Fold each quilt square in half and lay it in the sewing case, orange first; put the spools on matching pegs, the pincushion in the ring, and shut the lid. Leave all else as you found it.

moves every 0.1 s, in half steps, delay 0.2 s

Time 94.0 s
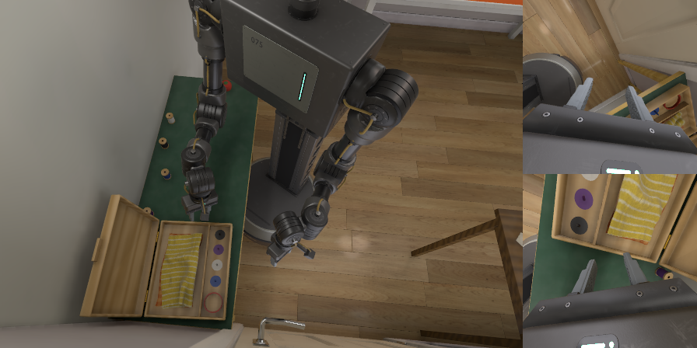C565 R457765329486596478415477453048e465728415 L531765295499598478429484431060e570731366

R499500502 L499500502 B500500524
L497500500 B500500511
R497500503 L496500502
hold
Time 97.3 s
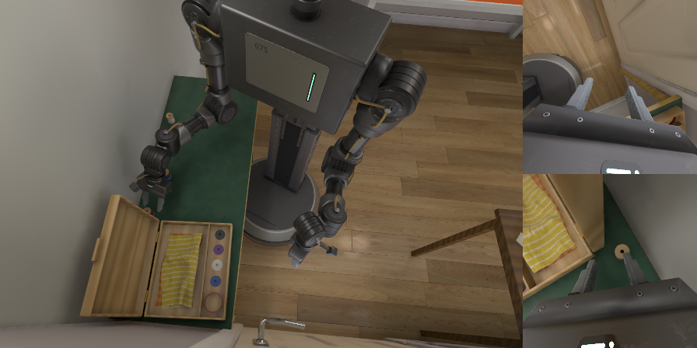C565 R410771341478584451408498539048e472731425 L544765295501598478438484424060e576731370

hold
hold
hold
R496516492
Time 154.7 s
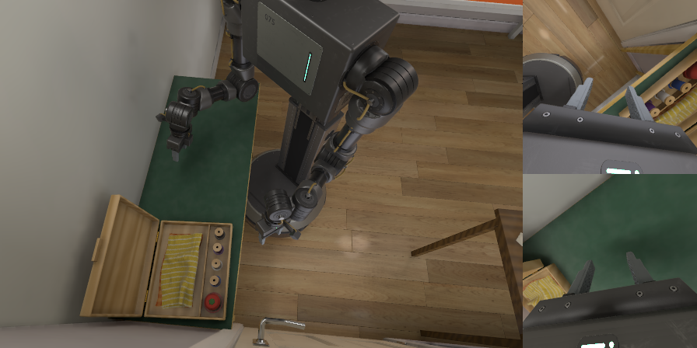C565 R431762393481597486530520594058e491730452 L518765313494598479417484446060e571731374

B497500488
B497500490
B497500491
B497500492
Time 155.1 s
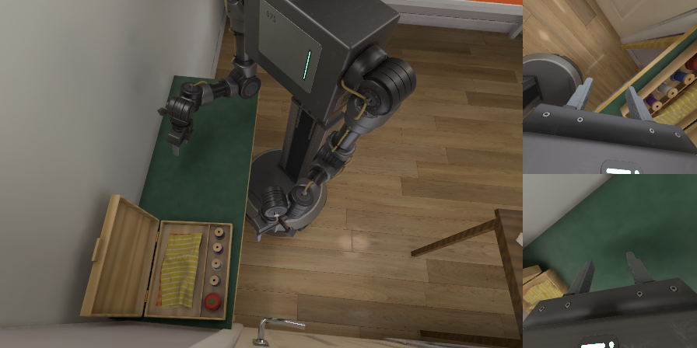C565 R431762399480597487533520592058e493730456 L515765316494598479415484449060e570731375

B498500493
B499500495
B499500496
hold
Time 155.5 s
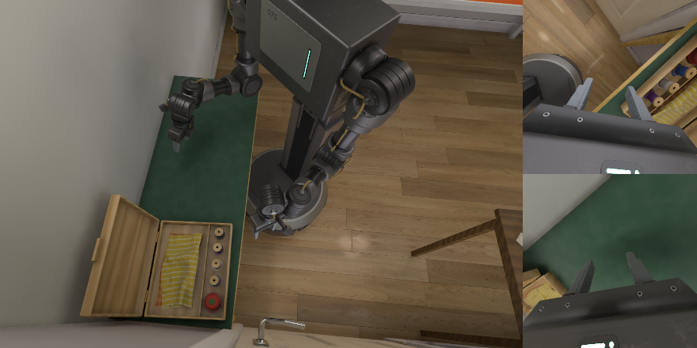C565 R431762403480597487535520591058e495730458 L513765317493598479414484451060e569731375

hold
hold
hold
hold
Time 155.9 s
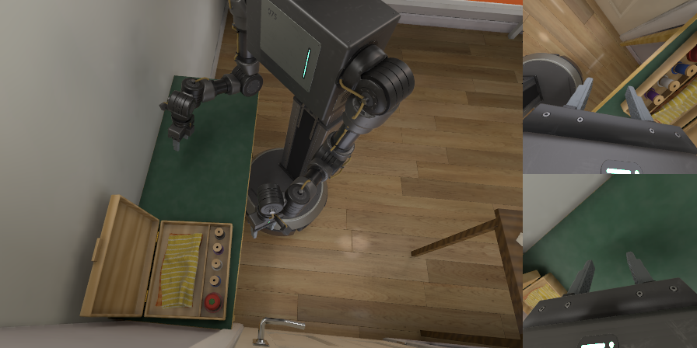C565 R431762404480597487536520591058e495730458 L512765318493598480414484452060e569731375

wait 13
L489494494497506500522
L476486488494514498500
L461476481490524497500
L451470478485530496500
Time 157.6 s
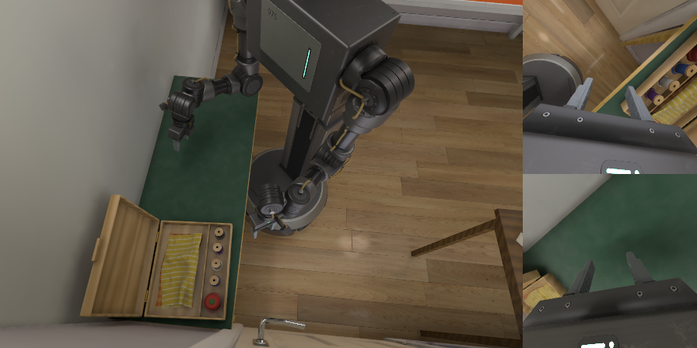C565 R431762404480597487536520591058e495730458 L512765317493598479413483453060e569731374

L448468475485534496500
L449470477485534496500
L452472479487530497500
L452472479488526498500
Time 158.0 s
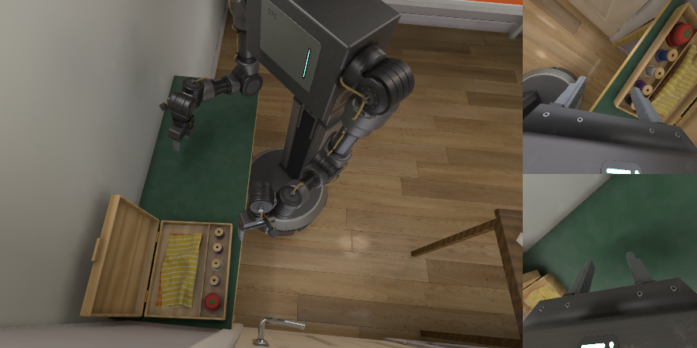C565 R431762404480597487536520591058e495730458 L502759312490595472405483475082e563730365

L446468477487528500500
L436462474486532499500e459486459
L433462474484536497500e457484455
L433462474483536499500e461482453
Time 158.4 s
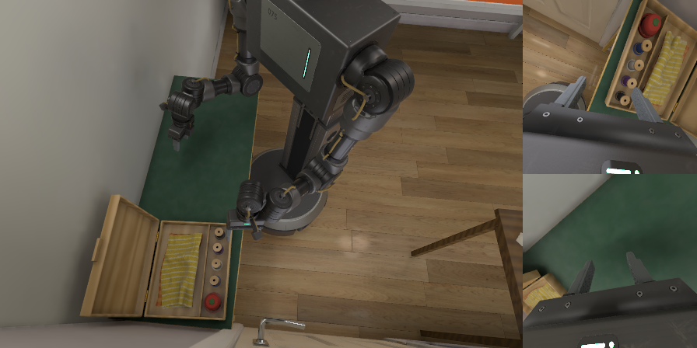C565 R431762404480597487536520591058e495730458 L493754309486593466402483493082e559729359

L435462475483536499500
L435460475482536500500
L434460477483536502500
L434462477483536502500
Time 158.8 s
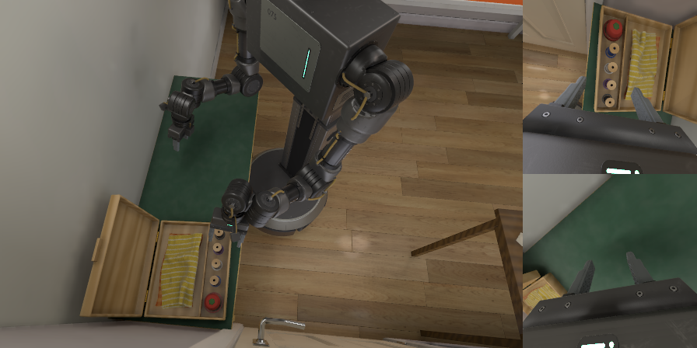C565 R431762404480597487536520591058e495730458 L479746304478589460403485519082e552725349

L431462480485536503500
L433462481485536503500
L431460483486536504500
L431460483485536506500
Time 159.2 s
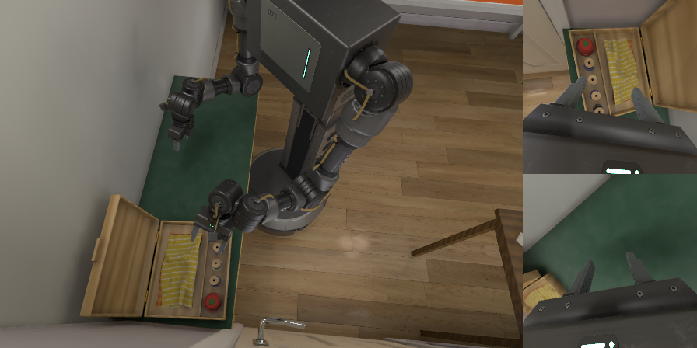C565 R431762404480597487536520591058e495730458 L466738299467584456411488544082e547720337

L431458483485538506500e492440408
L431460483487538507500
L433460484489538507500
L432460486488538508500
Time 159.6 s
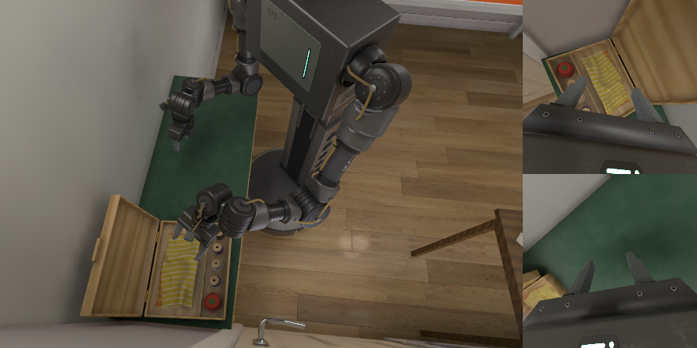C565 R431762404480597487536520591058e495730458 L452730296454578457426492566082e544710321

L431460490490538510500
L429460492490538510500
L428456490491538511500
L428456490491536511500
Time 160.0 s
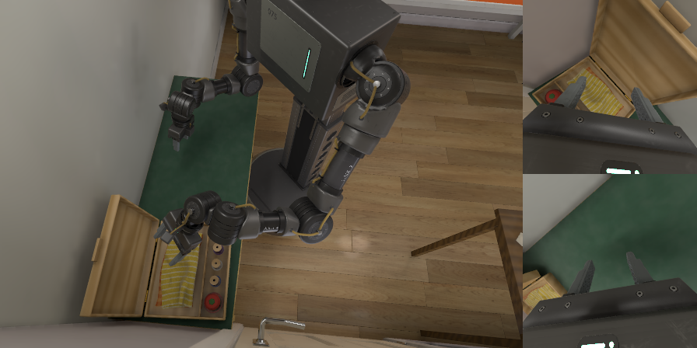C565 R431762404480597487536520591058e495730459 L438723293440572465445495584082e541699309

L437460492494532511500
L444466496495528509500
L450470498495530509500
L447468498497532510500
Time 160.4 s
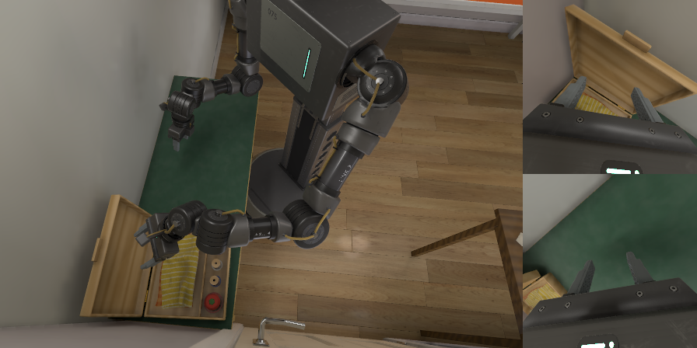C565 R431762404480597487536520591058e495730459 L423714290428566479470498595082e535688304

L446466497497534510500
L447466498497532510500
L459474500498526509500
L472482500499518507500
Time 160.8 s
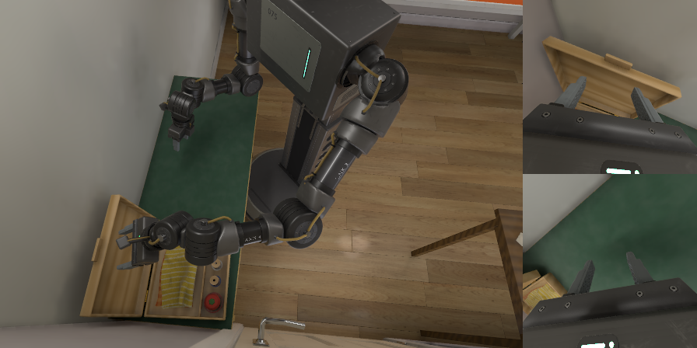C565 R431762404480597487536520591058e495730459 L414708290421561492489499599082e530682303

L486488499499510504500
hold
hold
hold
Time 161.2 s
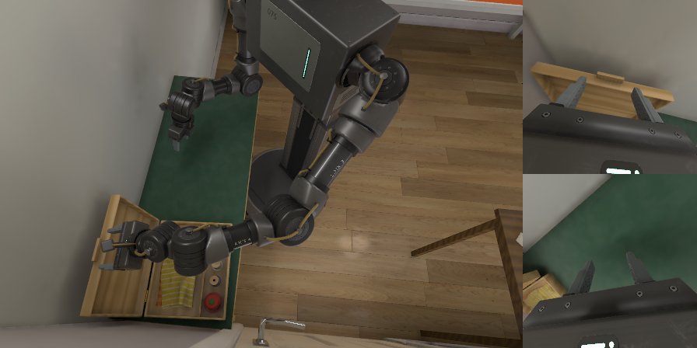C565 R431762404480597487536520591058e495730459 L408705290418557503503500600082e524676303

hold
L489510501
L475520503
L465528505500500497500
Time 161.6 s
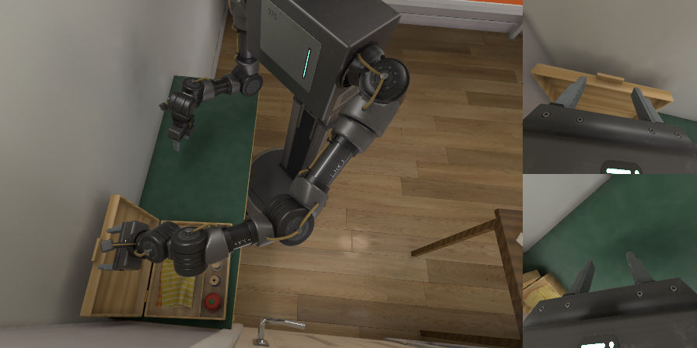C565 R431762404480597487536520591058e495730459 L407704289418557503503500600082e524676303

L461530504
L466526503
L473522501
L486510501
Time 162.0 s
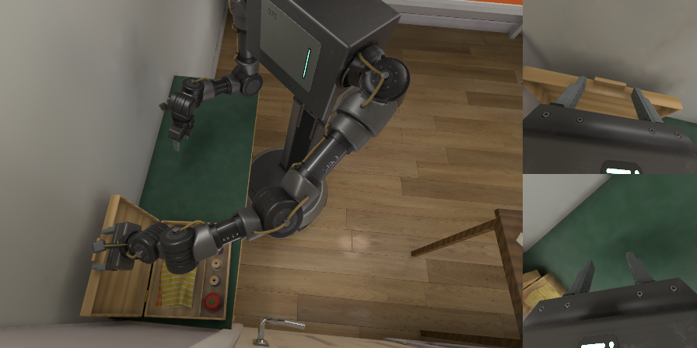C565 R431762404480597487536520591058e495730459 L401710290418558503503500600082e518673307

L496502499
hold
L500500500501500498474
L500500500
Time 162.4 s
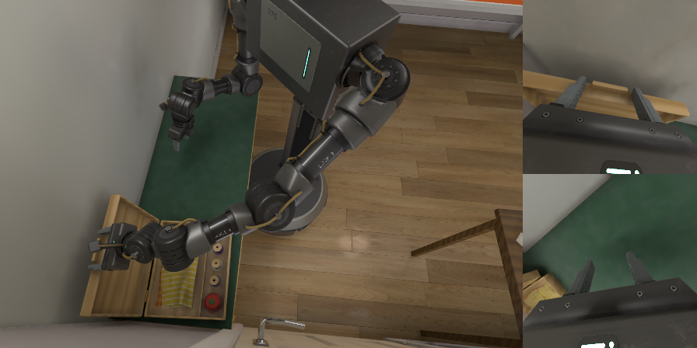C565 R431762404480597487536520591058e495730459 L398712290418558502503500600082e513671310

hold
hold
hold
hold
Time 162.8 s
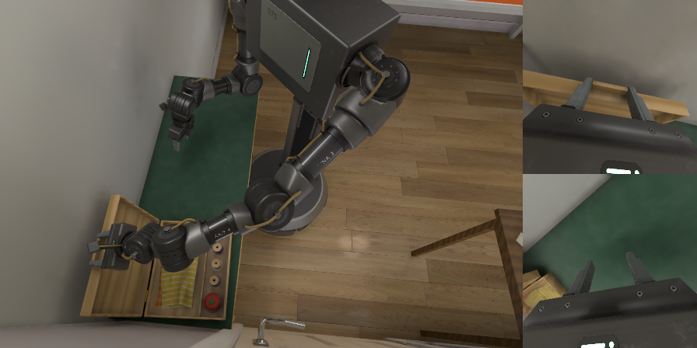C565 R431762404480597487536520591058e495730459 L398712290419558503503499600062e513670310

L506500499
L523498501498500496490
L547494500499500492500
L577494498500500484500
L602496498501500480500
L616504497499500476500e575518453
